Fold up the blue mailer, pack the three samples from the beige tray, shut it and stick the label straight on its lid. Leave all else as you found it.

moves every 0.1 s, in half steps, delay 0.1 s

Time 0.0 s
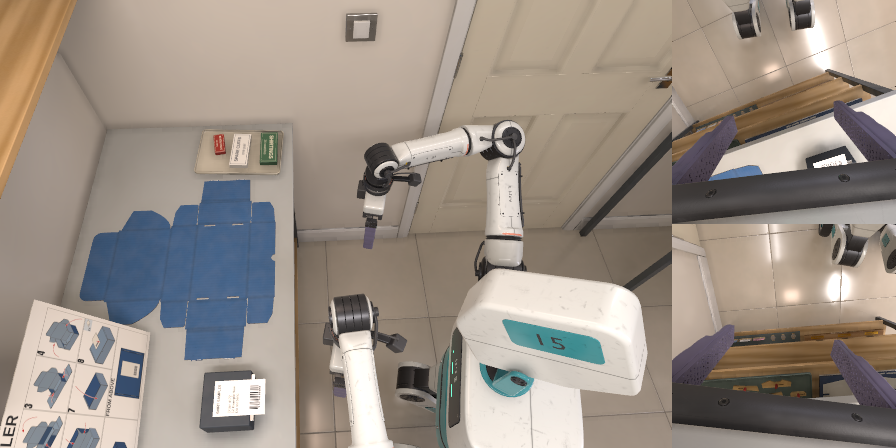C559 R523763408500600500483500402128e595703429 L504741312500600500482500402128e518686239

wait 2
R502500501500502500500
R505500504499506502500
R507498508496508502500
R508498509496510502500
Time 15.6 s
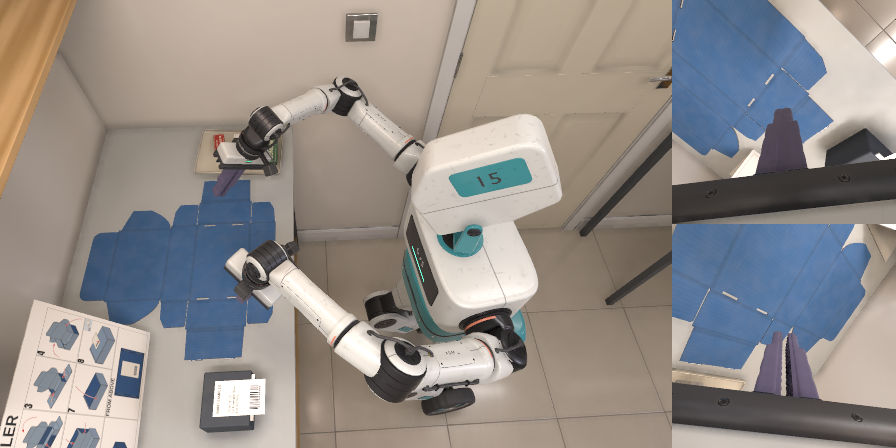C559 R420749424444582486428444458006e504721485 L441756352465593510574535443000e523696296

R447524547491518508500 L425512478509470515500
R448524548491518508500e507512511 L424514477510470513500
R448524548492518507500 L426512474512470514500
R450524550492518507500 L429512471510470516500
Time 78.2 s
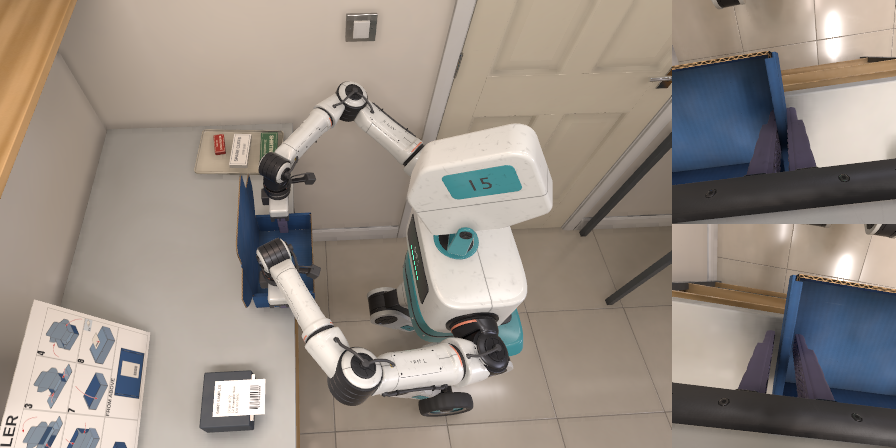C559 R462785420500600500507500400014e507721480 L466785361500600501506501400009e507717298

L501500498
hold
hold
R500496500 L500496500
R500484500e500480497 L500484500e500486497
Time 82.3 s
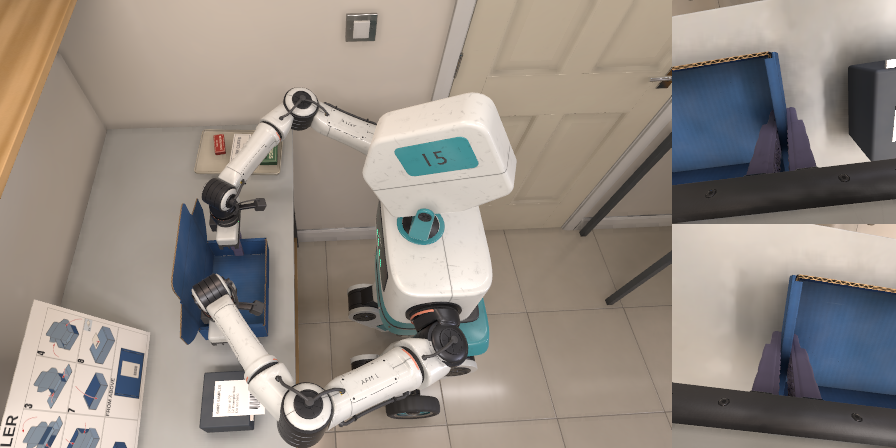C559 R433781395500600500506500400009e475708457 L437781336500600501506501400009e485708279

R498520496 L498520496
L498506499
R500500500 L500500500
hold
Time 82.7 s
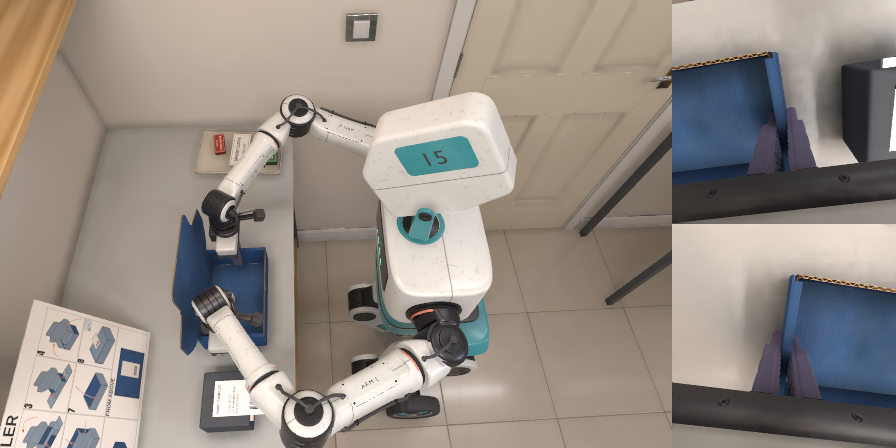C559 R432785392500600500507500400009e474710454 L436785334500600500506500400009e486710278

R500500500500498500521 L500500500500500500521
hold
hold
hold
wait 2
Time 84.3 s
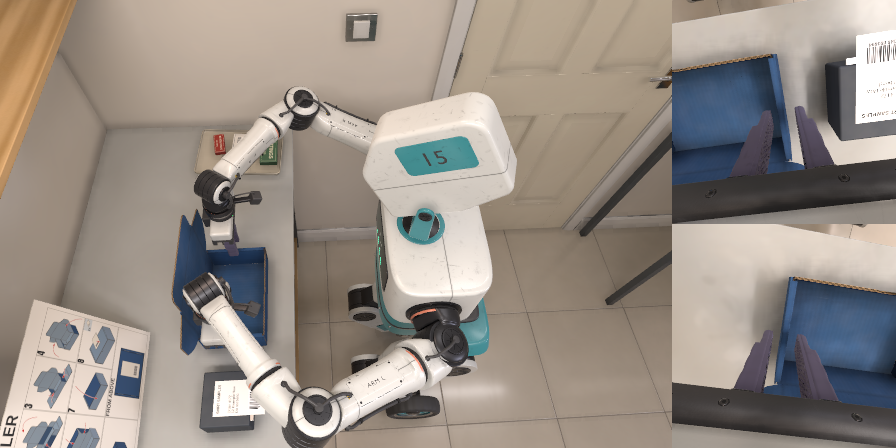C559 R432767393500600500507500400030e476703455 L437767332500600500506500400030e488703277

R501526508 L502526491e502504494
R500534500 L498534499
R500530500 L500530500
R499530502 L500532497
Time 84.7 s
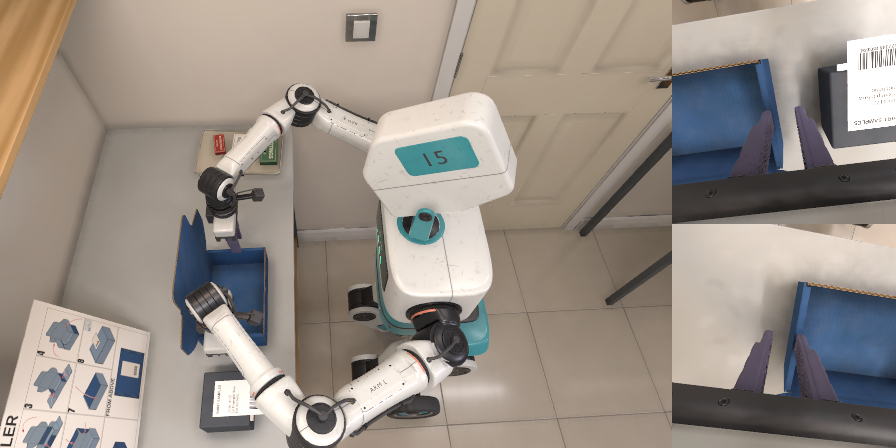C559 R433770396500600499507499400030e476704458 L438770329499600501506501400030e490704274

hold
hold
hold
L500530497
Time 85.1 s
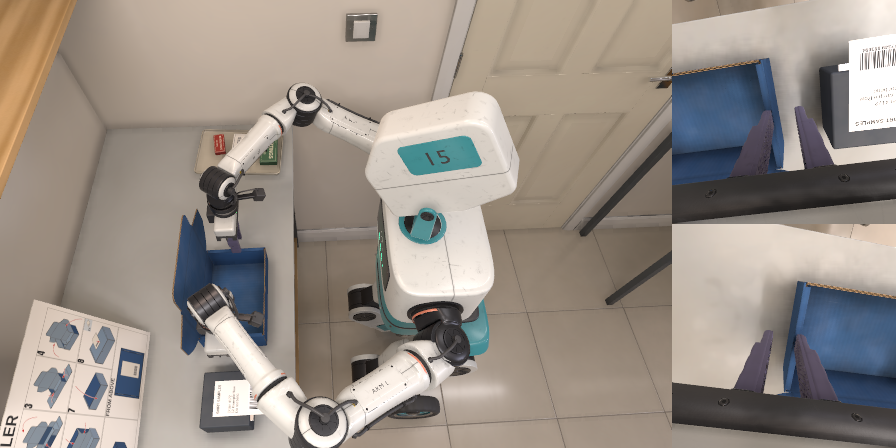C559 R433771396499600498507498400030e476705459 L438771329499600502506502400030e490704274

R499514507504502498500 L501514496497496495500
R502480517504504498500e509480505 L502478491502492491500
R504458539506512499500 L503452487507486488500
R506460569503520503500 L507450485513480487500
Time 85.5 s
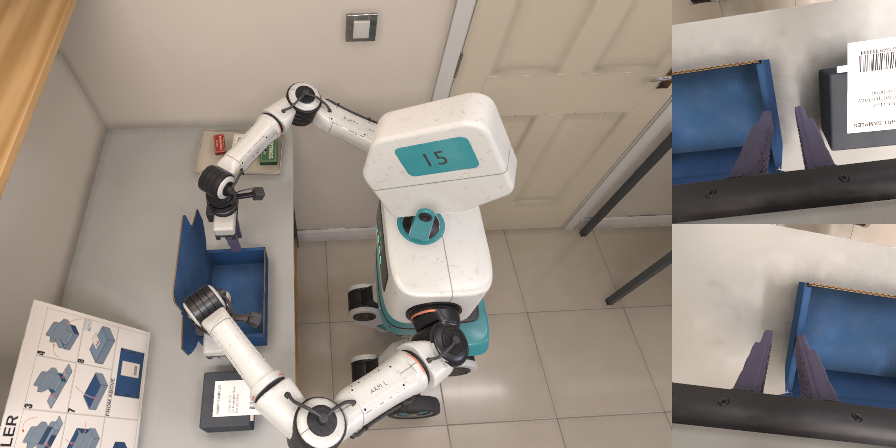C559 R433770398500600499506499400030e477703459 L438769328502600503509503400030e490704274

R508484589503526503500 L508468483517476485500
R506498595503528503500 L503480480519474482500
R505498593503528503500 L505482478519472482500
R504498591502530501500e536500554 L506482479519474482500
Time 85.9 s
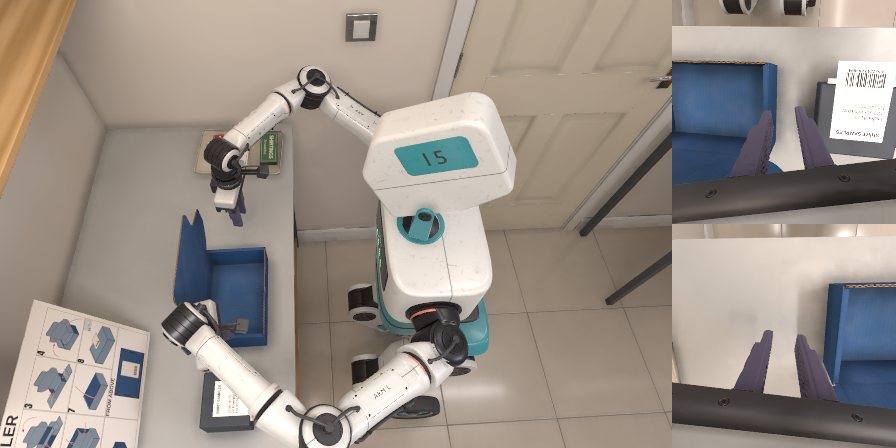C559 R435764418498600502485501401030e486702476 L439760324513597519530515406030e493705269

R500500582503532503500e532498543 L505482481519474482500
R493504569504532501500e523504532 L503482480518474481500
R491506559504532501500e517504521 L503482480518474484500
R489508555503534503500 L503482480518474484500
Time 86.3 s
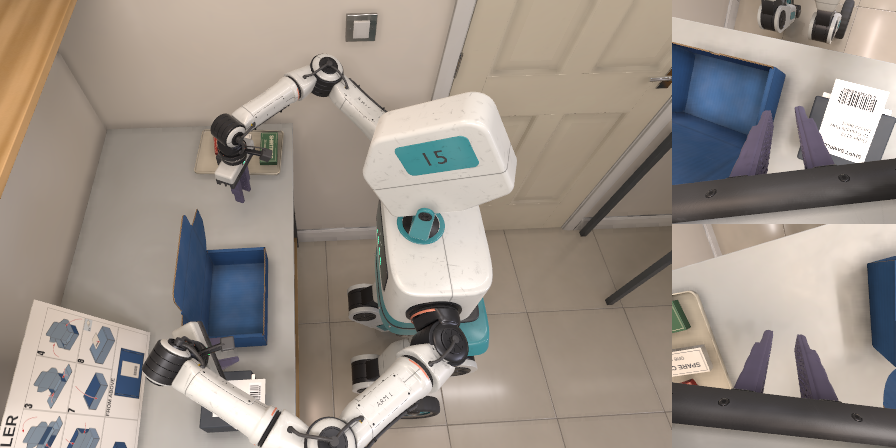C559 R434764434497600504464502407030e491702483 L440756320519592534548522415030e494707266

R487506554503534503500 L502480481519474482500
R488508557503532503500 L498480483519474482500
R489508555503532503500 L493482487519474482500
R489506555505532504500 L489484488518474484500
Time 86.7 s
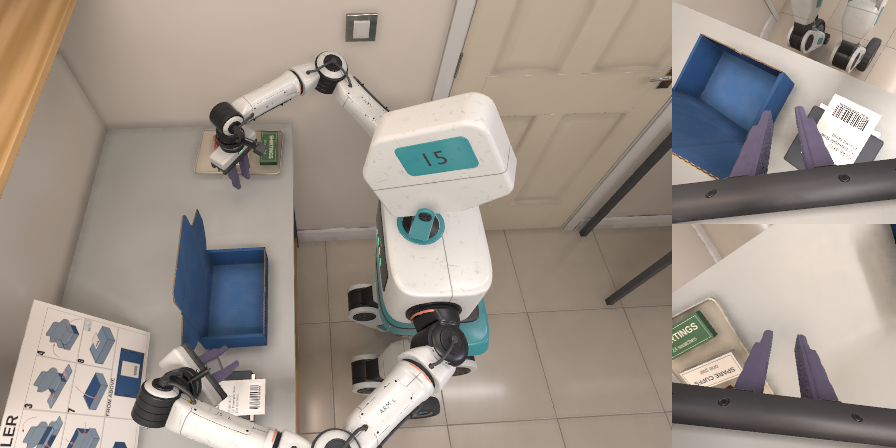C559 R432766446496600506442503419030e494703487 L440752316522583552567526430030e497710263

R487508554505532504500 L483484492518474484500
R487508554503534503500 L478486495519474482500
R489508555503534503500 L474488497519476482500
R489506555503532503500e509500508 L470488499518476484500e493508505
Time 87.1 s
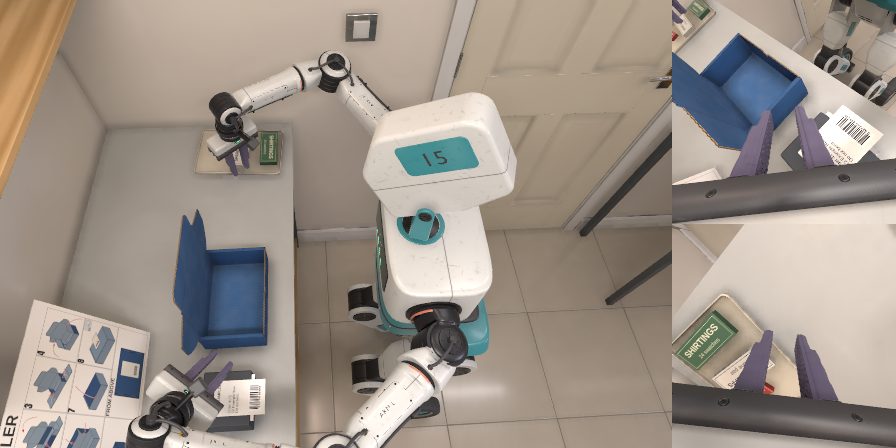C559 R429767458496599510423503437030e496705490 L437748314520571567583525450030e497714262

R489506555503532503500e508498506 L470486499518474484500
R487506554503534503500 L470486499519474482500
R487506554505534504500 L468488498521474483500
R490506554505532504500 L467486497520472485500
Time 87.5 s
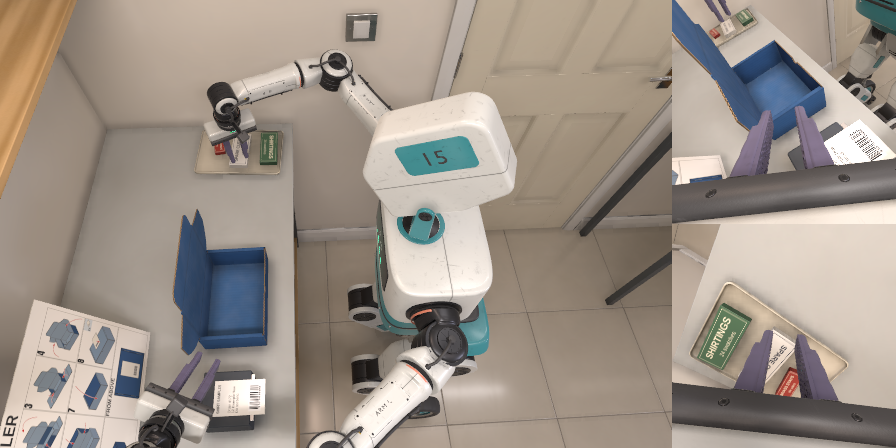C559 R426769470498599513409503458030e497705491 L430745313515558580594518470030e495716263

R492506555502532504500 L468486495518472484500
R489508555502532504500 L468486498519474482500
R487508554503532503500 L467488497519474482500
R489506552503532503500 L465486495518474484500
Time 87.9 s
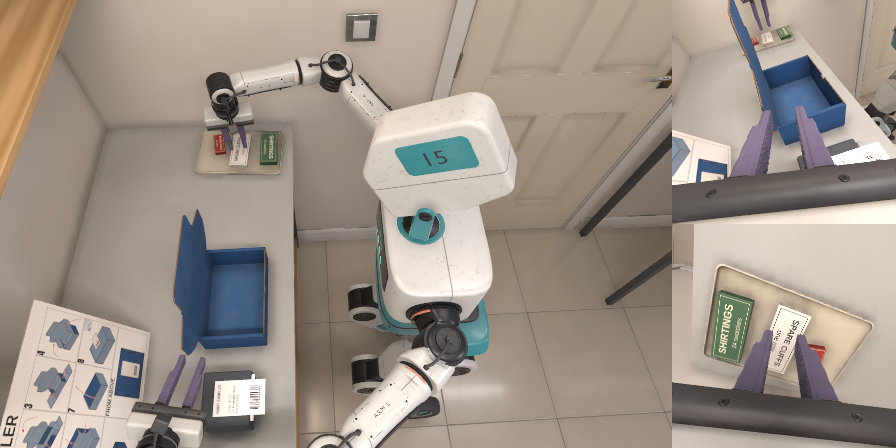C559 R424770484499599515401501486030e497707492 L422742313502542591600507495030e495721262

R493504543503526503500 L474488494516478487500
R497502523503514503500 L487494497
hold
hold
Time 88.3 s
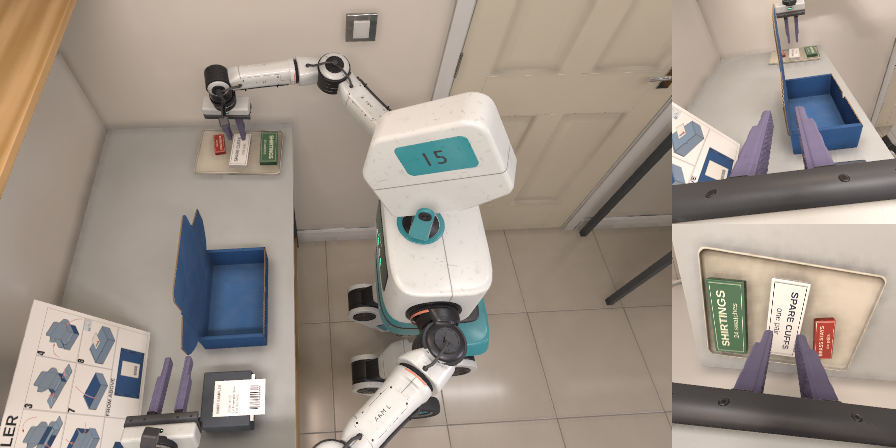C559 R422771491500599517400500502030e497708491 L418740312494534594600499507030e496722261

hold
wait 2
L502502501
hold
hold
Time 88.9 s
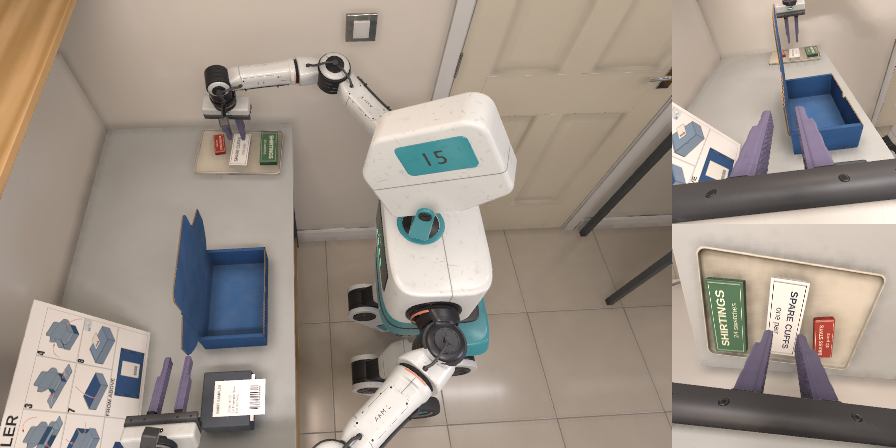C559 R422771491500598517400500501030e497708491 L418740312494534594600500507030e496722260

hold
R498532499500500500537
R498560496500502500500
R500560497 L500500500
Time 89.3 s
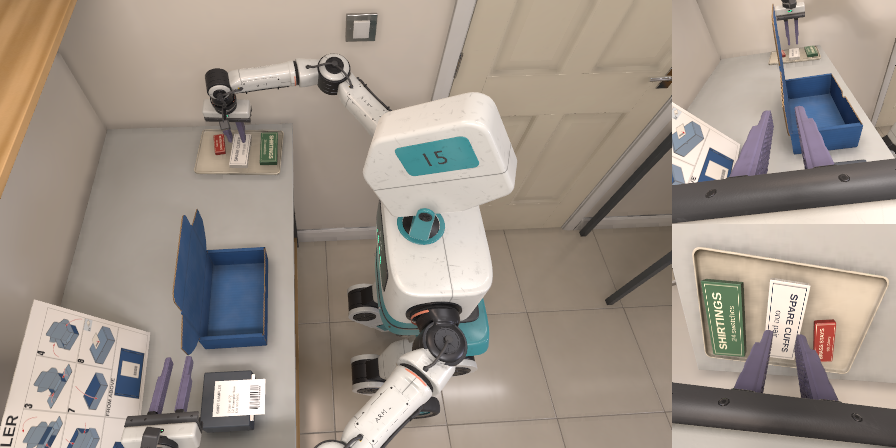C559 R422778491500598518400500502030e496711492 L418740312494534594600499507030e496722260

R500544500
R500538500
R500534500e497508500
R500520500e498500499
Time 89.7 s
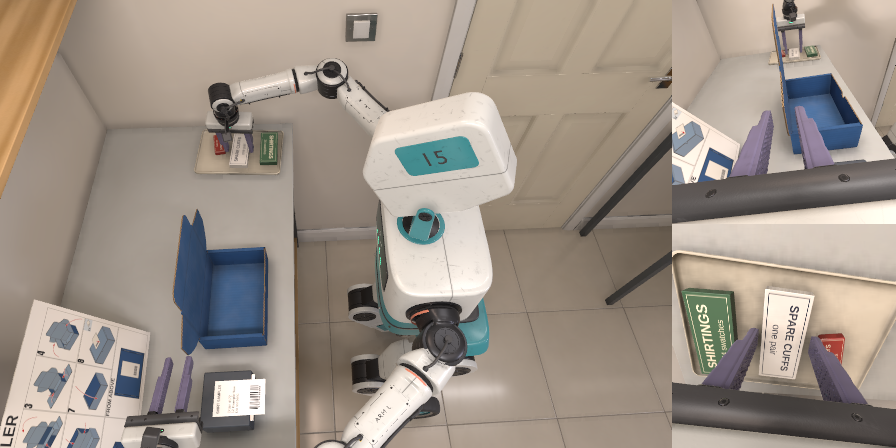C559 R422786491500598518400500502067e496713492 L418740312494534594600500507030e496722260

hold
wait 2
R500500500500500500479
hold
hold
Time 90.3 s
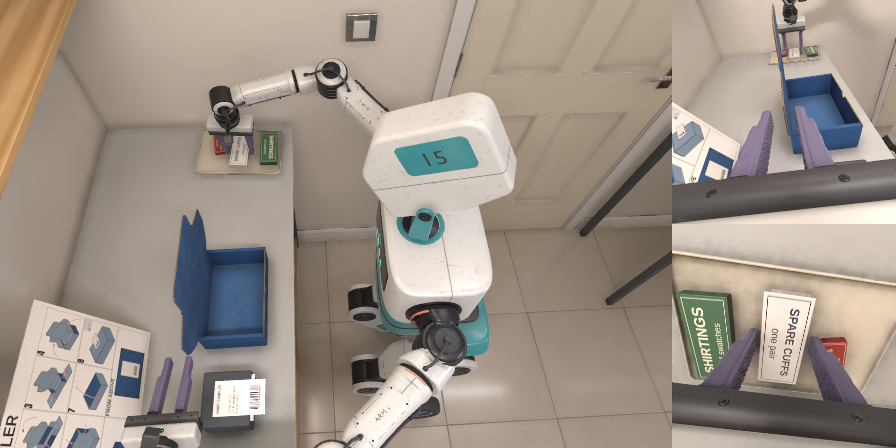C559 R422787491500598518400500502067e496713492 L418740312494534594600500507030e496722260

hold
hold
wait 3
R501460493500496500500
R504424483500490500500
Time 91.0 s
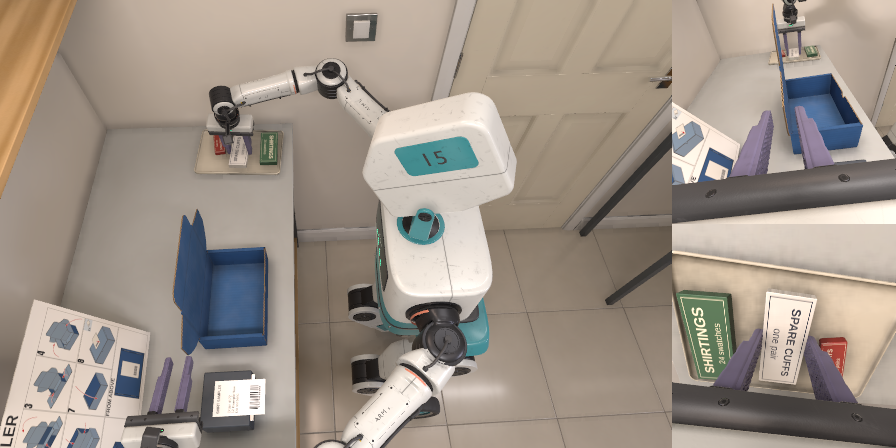C559 R422787491500598518400500502054e496712492 L418740312494534594600499507030e496723260

R508432465500478500500
R509464451500468500500
R509482443500466497500
R511486442500466497500
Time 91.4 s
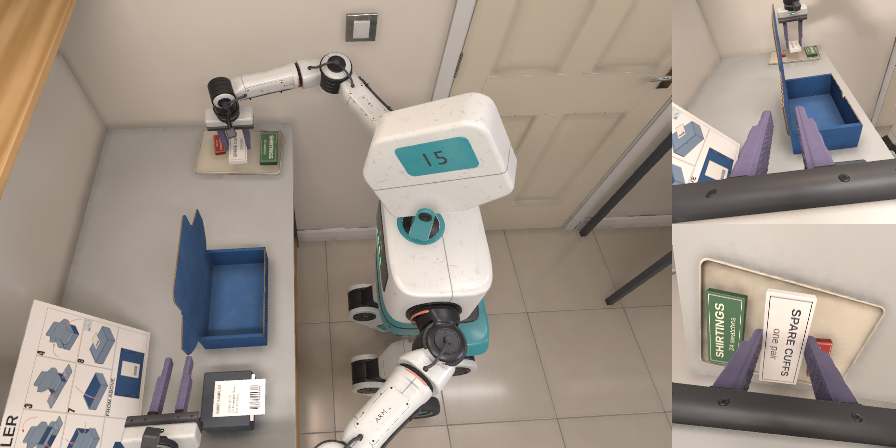C559 R423775484497598517401499486054e498709493 L418740312494534594600500507030e496723260

R511488442500464500500
R511486442500464500500
R511486442498464499500e501486496
R511488442498464499500
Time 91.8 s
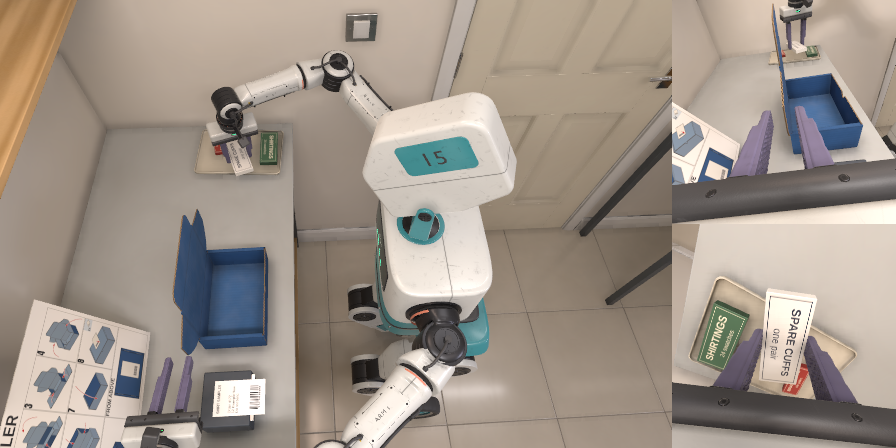C559 R426772471493598517408500460054e498707493 L418740312494534594600499507030e496723260

R512488443498466499500
R509486443500466500500
R511486442500464500500
R511488442498464499500
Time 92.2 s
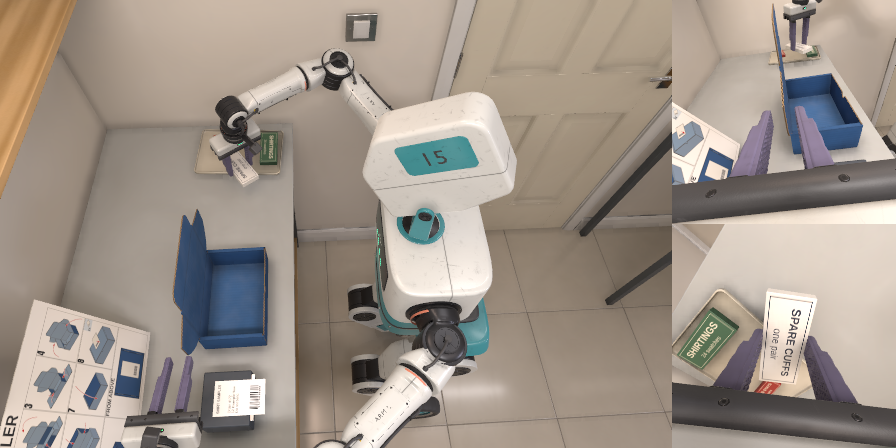C559 R428769458489598514423500437054e498704491 L418740312494534594600499507030e496722260

R511488442498466499500
R511488442500466500500
R511486442500464500500e493486487
R514486442500464500500e493484484
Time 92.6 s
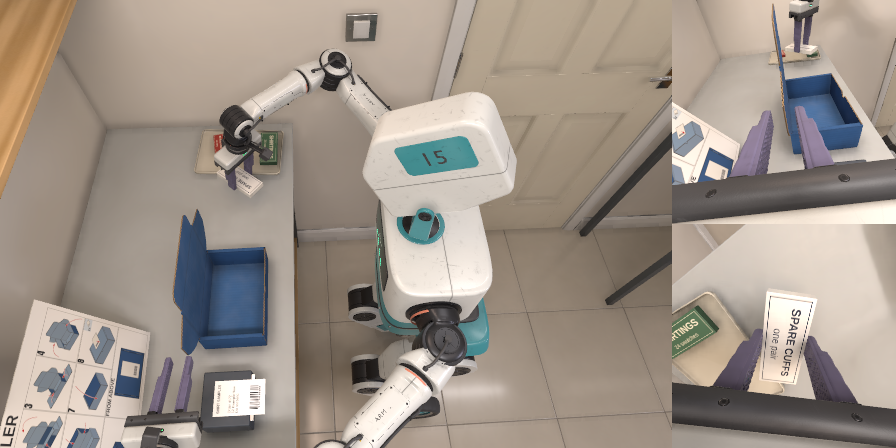C559 R431766445486598510443500418054e496703489 L418740312494534594600499507030e496722260

R513488439498464499500
R510488433498466499500
R507490421500470500500
R508496407500476500500
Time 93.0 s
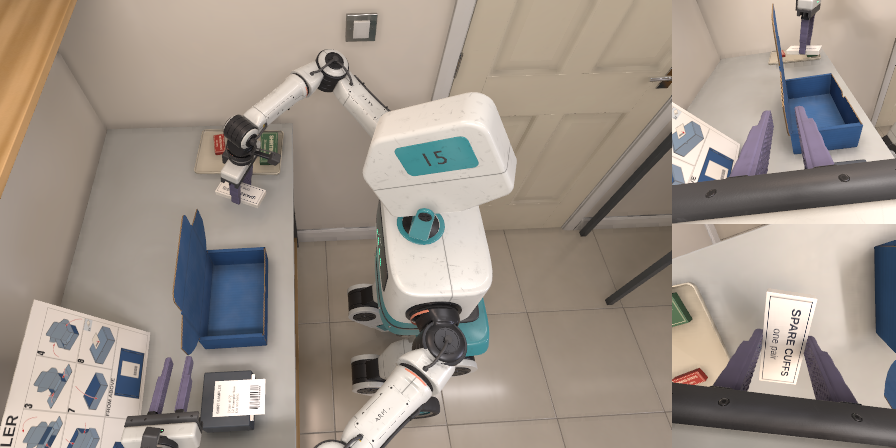C559 R433763431484599506467500406054e493700484 L418740312494534594600499507030e496722260

R506500400499482502500e467482442
R503500400497486500500
R502498399497488500500
R502500399500488500500
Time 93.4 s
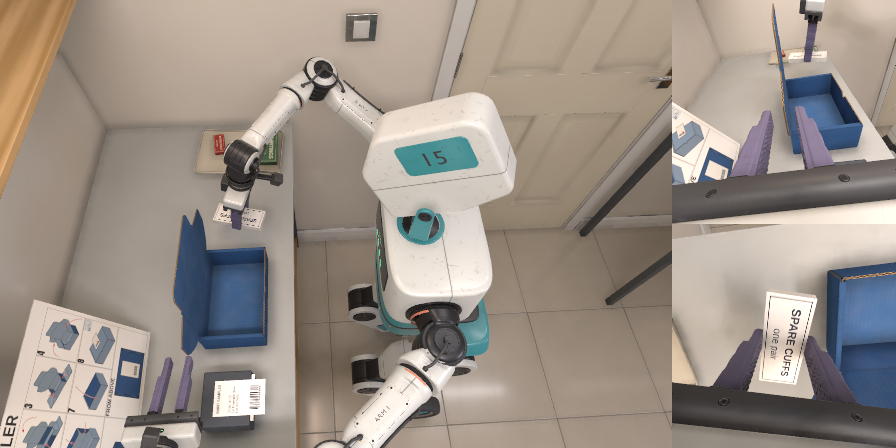C559 R435762410483598503482500402054e486697472 L418740312494534594600500507030e496722260

R502502399500488500500
R503502397499488502500
R503502400499488502500e481494418
R503500400499488502500
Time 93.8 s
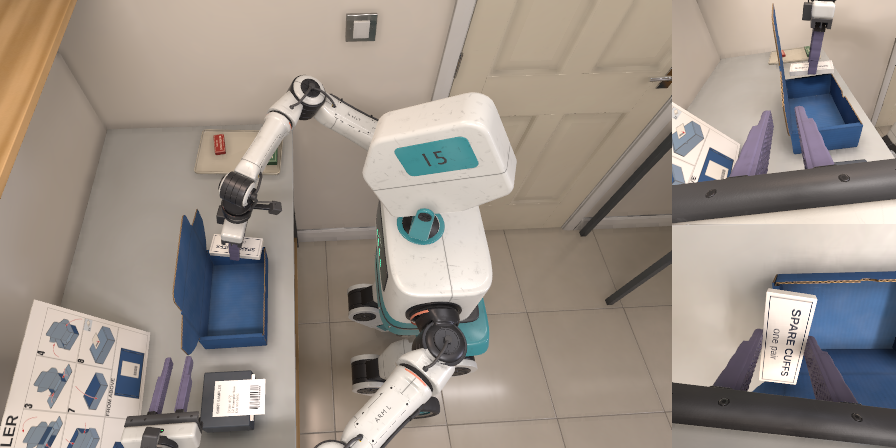C559 R436763384483599502492500400054e478696449 L418740312494534594600499507030e496722260

R502500399499488502500
R502502399499488502500
R502502399499488502500
R501508403497488500500
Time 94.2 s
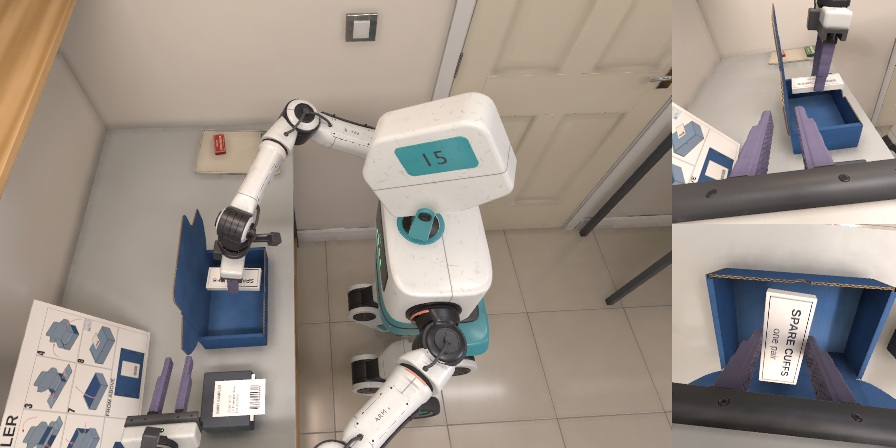C559 R436763365483599500500500400054e476697434 L418740312494534594600499507030e496722260

R490534426499492502500
R481558454499496502500
R483544479
R494514495499498502500
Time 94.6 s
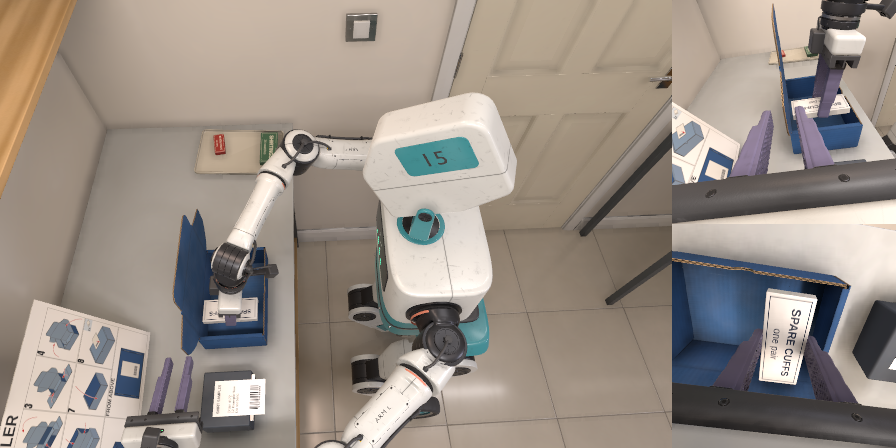C559 R434772347483599499507500400054e476704417 L418740312494534594600499507030e496722260

hold
hold
R497538500
R498574499500502500500
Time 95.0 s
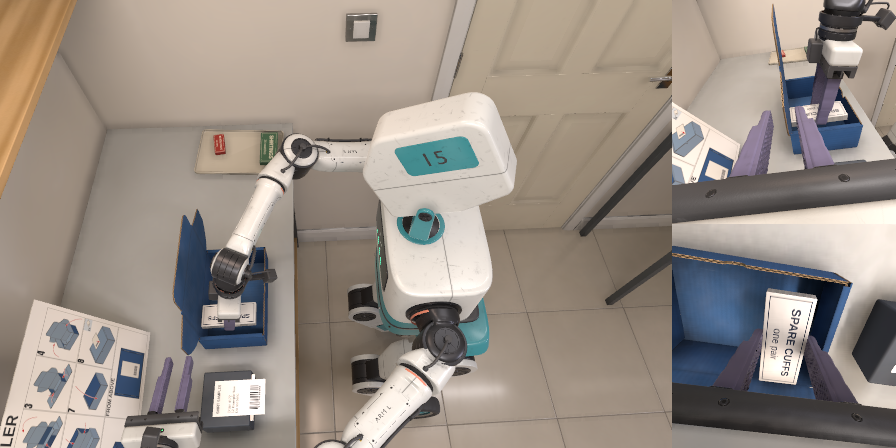C559 R434772347482598498507500400054e475704417 L418740312494534594600500507030e496722260

R501576498e493526497
R500552500
R500526500
hold
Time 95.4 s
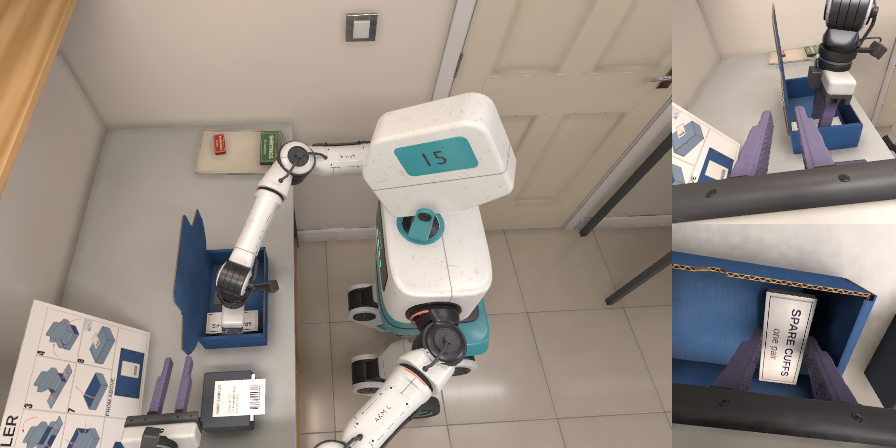C559 R434786347482598499506500400054e474710417 L418740312494534594600499507030e496723260

R502500501
hold
hold
R498500499501500498510
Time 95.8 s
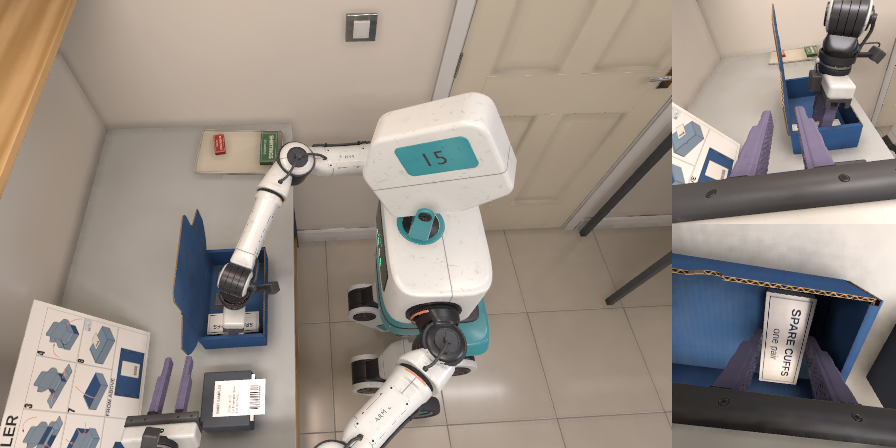C559 R434787347482598498506500400054e474710417 L418740312494534594600500507030e496722260

R498500499501500498508
R500500500500500500500
hold
hold
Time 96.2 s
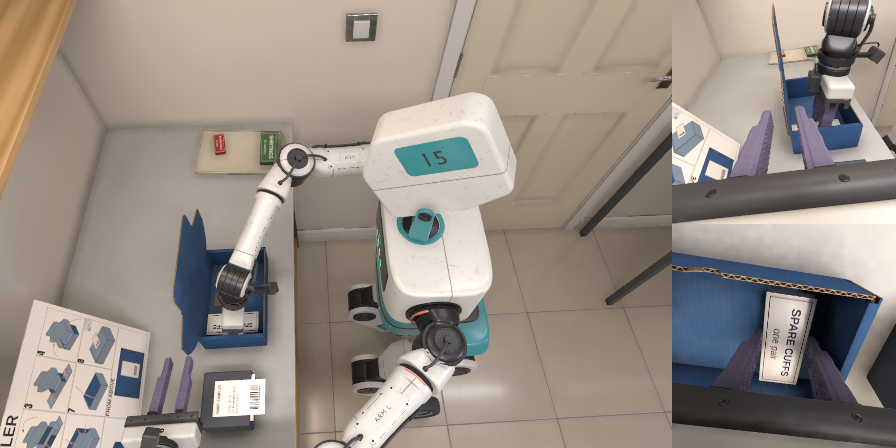C559 R434787347483598499506500400063e474711417 L418740312494534594600499507030e496722260

hold
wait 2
R500492500
R500456500
R503416500
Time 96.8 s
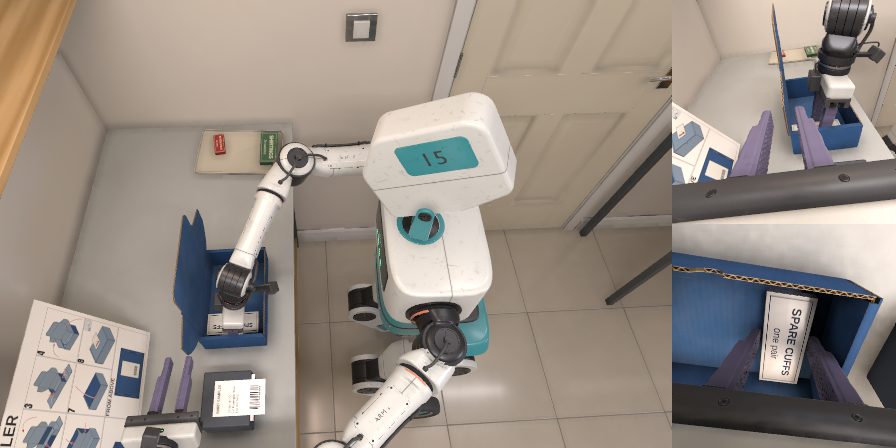C559 R434786347483599499506500400062e474709417 L418740312494534594600499507030e496723260

R512400504
R519406515
R521438548500506500500
R519470582500510500500
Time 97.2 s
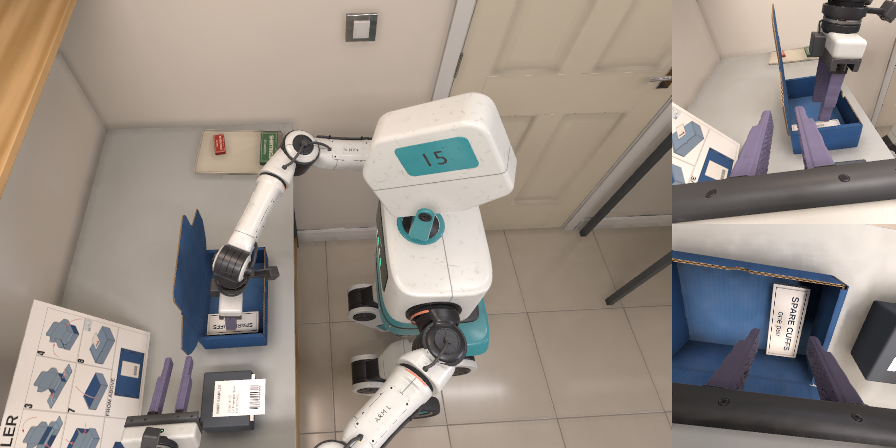C559 R437765350482598499506500400062e476699423 L418740312494534594600500507030e496723260

R515490599500512497500
R514498604500512497500
R514502604501512498500e514486598
R514500604501512498500
